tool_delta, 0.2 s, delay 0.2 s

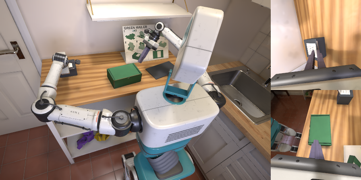R 92 612 904, -42 86 -30, -38 14 92, 0. L -416 668 841, -25 71 66, 25 70 -66, 10. Base. Camera 767, 7 71 70, 100 -9 0

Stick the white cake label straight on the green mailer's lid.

R500500500500500500501 L500500500500500500490 B500500500
